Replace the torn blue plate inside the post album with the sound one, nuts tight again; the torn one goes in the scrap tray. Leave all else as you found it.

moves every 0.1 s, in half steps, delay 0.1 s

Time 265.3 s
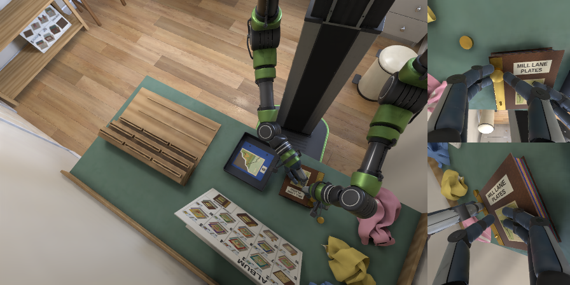C569 R560740294539571442460570559013t500485645i512514647m488514647e527666408 L570740277500600499426501567016t500516645i512484646m488483646e622664340

L503504500501550499500
L503504500503540500500
L500504500503526500500
hold
hold
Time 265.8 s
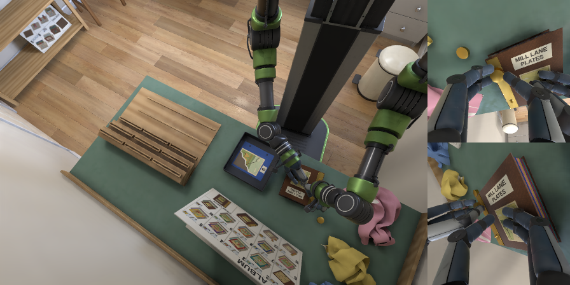C569 R560740294539571442460570559013t500485645i512514647m488514647e527666408 L570740277500600500442500581016t500516645i512484646m488482646e619663336

Ri500517503
Rm500518503
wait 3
L501504501
hold
hold
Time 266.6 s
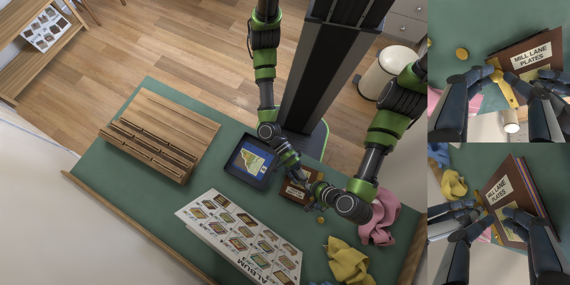C569 R560740294539571442460570559012t500485645i512514647m488514647e527666408 L570740277500600500442500582016t500516645i512484646m488482646e619663336

L501504501500500500500
hold
hold
hold
L501504499500484500500
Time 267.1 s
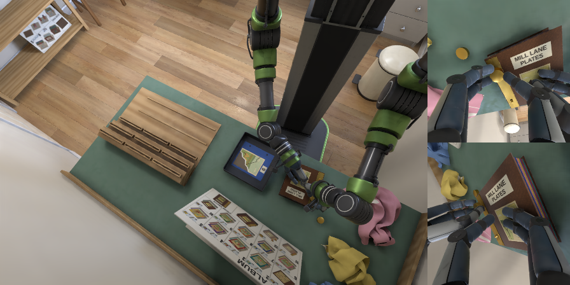C569 R560740294539571442460570559012t500485645i512514647m488514647e527666408 L570740277500600500442500582016t500516645i512484646m488482646e619663337

Ri500517502 L501504499500470500500
L501504499500458500500
L500504497500452500500
L500504497500450500500
L499504499500450500500
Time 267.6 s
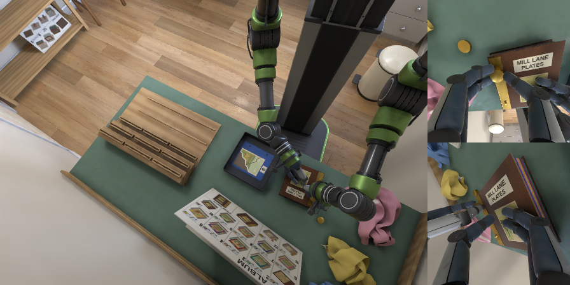C569 R560740294539571442460570559012t500485645i512513646m488514647e527666408 L570740277500600500423500563016t500516645i512484646m488482646e622664340

L500504497500450500500
Ri500518504 L501504499500450500500
L501504499500450500500
Ri500519504 L500502497500452500500
Rm500519504 L500504497499452501500
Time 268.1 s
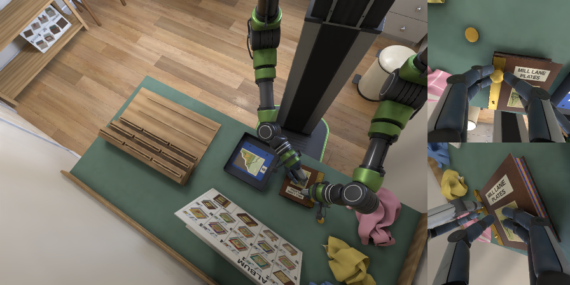C569 R560740294539571442460570559012t500485645i512514647m488514647e527666408 L570740277501600500406501533016t500516645i512484646m488483646e624665346

L500504497499454501500
L500502500499466501500
hold
L500502497500492500500
hold
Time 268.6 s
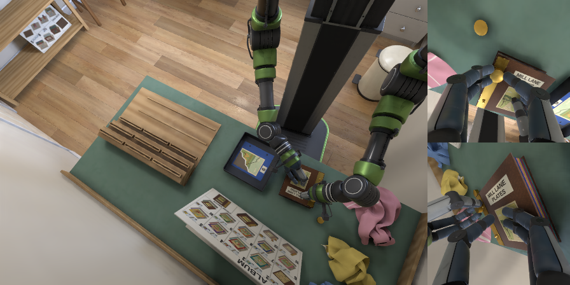C569 R560740294539571442460570559012t500485645i512514647m488514647e527666408 L570740277500600499401500512016t500516645i512484646m488483646e626666349

hold
hold
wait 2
L501500499
Rm500518503 L501496499
L501494499
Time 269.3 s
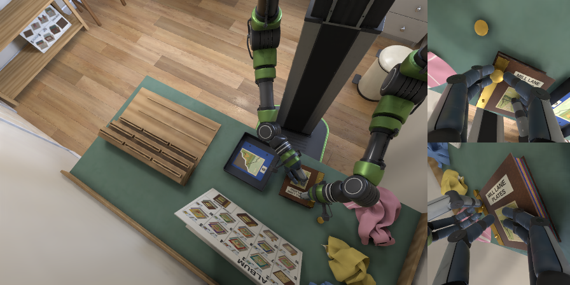C569 R560740294539571442460570559012t500485645i512514647m488514647e527666408 L570740277500600500401500512016t500516645i512484646m488483646e626666349

L499494499
L499496499
hold
hold
Li500507497m500508498
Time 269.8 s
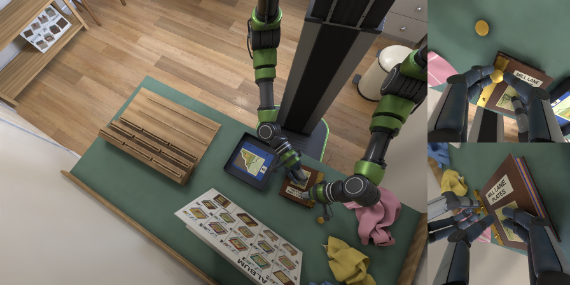C569 R560740294539571442460570559012t500485645i512514647m488514647e527666408 L570739277500600500401500512016t500516645i512484646m488483646e626666349

Ri500518504
hold
Lt500494498i500504498m500506498
hold
hold
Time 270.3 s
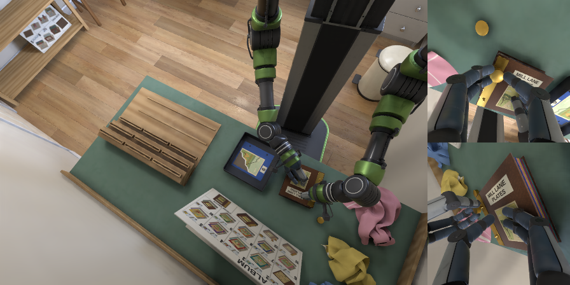C569 R560740294539571442460570559013t500485645i512514647m488514647e527666408 L570739277500600500401500512016t500516645i512484646m488482647e626666349

L500502500496500504500
L501502501491500508500
L501502504489500512500
Ri500518503 L503502503488500514500
hold
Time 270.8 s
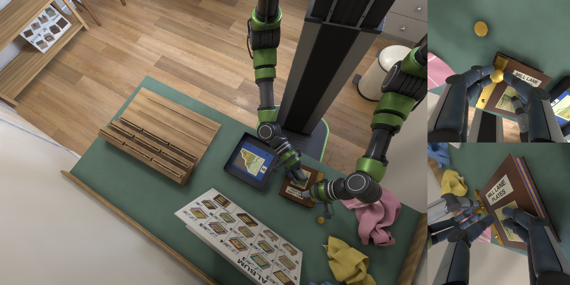C569 R560740294539571442460570559012t500485645i512514647m488514647e527666408 L570739277495600494401495512016t500516645i512484646m488482647e628666353

hold
L499500499
hold
hold
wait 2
L499504499
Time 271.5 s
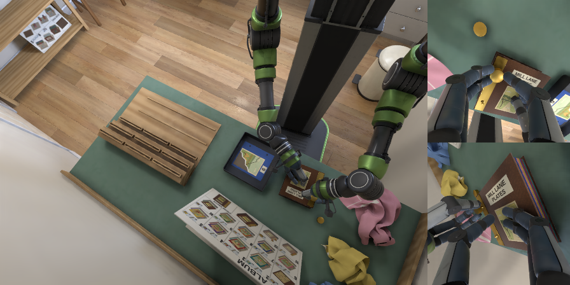C569 R560740294539571442460570559012t500485645i512514647m488514647e527666408 L570739277493599492401494512016t500516645i512484646m488482647e629666355

Ri500517502 L499506499
L499508499
L499508499
Ri500518503m500518503
hold
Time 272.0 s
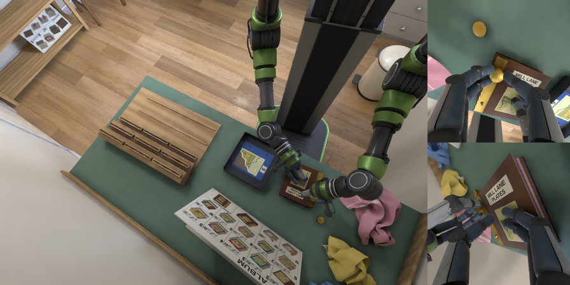C569 R560740294539571442460570559012t500485645i512514646m488514647e527666408 L570740277493599492401494512016t500516645i512484646m488482647e629666354

hold
Lt500493498m500507498
L500500500t500492497i500506498m500508497
Ri500519504 Lt500491497i500507498m500509497
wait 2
L500500500500514500500
Rm500519503 L500500500500530500500
L501502499500542500500
L501500499500548500500
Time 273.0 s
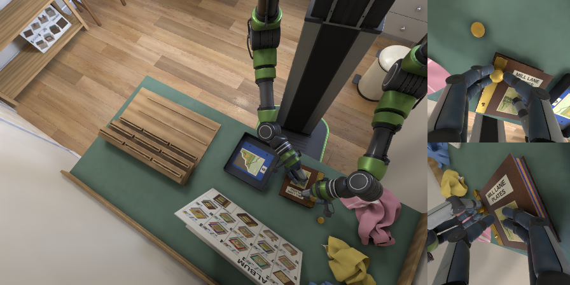C569 R560740294539571442460570559012t500485645i512514647m488514647e527666408 L570740277492599493403494522016t500516645i512483646m488482646e628666352

L501500499500548500500t500494498i500504499m500506498
L501500499500548500500
L501502499500548500500
L501502499501550499500
L500502497501550499500
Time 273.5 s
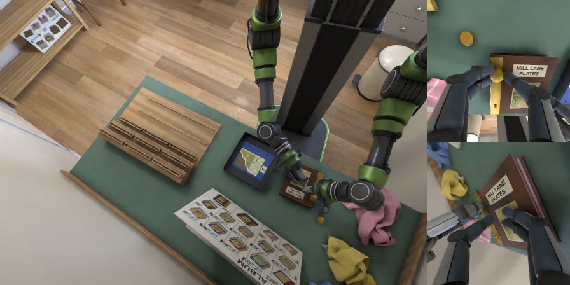C569 R560740294539571442460570559012t500485645i512514647m488514647e527666408 L570740278490599496418494556016t500516645i512483646m488482646e625665346

L500502497501548499500t500493498i500505499m500507498
L500502497501548501500t500492497i500506498m500508497
L501500499501546501500t500491496
L501500499500534500500
L500502497501518499500
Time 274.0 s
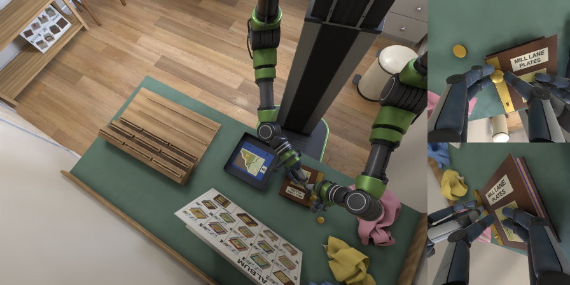C569 R560740294539571442460570559012t500485645i512514647m488514647e527666408 L570740278489599500440493580016t500516645i512484646m488483646e622664339

Lt500491497
Rm500520503
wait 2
Lt500495499i500503500m500504499
Lt500499500i500500501m500500501
Lt500501500i500498500m500498500
Rm500520504 Lt500503500i500497500m500497500
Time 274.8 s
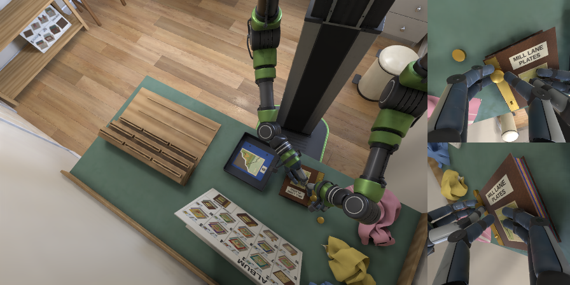C569 R560740294539571442460570559012t500485645i512514647m488514647e527666408 L570740277489599501443493582019t500518646i512483646m488481647e621664338

Lt500504499i500496499m500496499
Lt500509500i500491500m500492500
Lt500511500i500490500m500491500
Lt500508500
Ri500518503 Lt500505500
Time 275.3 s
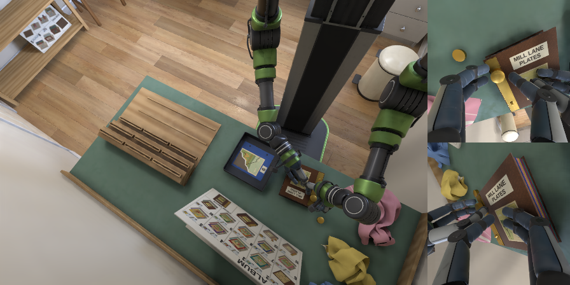C569 R560740294539571442460570559012t500485645i512514647m488514647e527666408 L570741277489599501443493582039t500528645i512473646m488472646e621664338

Lt500503500i500498500
L499500501499498499500t500503500
Rm500519503 L499500501499494499500
Rt500499501 L499500501499484496500
Rt500498501 L499500501502472493500
L497502500502462490500t500502500
